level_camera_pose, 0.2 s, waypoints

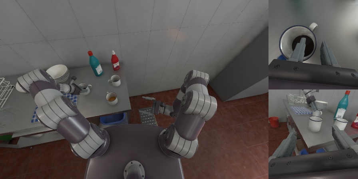R 61 644 300, -96 7 27, 24 -32 92, 94. L -438 696 471, 29 80 53, 79 11 -60, 40. Head 0 56. Camera 776, 0 83 56, 100 0 0
R515661325404507527524468592094 L390674368529580553579511440040 E500500

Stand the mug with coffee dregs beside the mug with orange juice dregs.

L391676369529580553579511440040
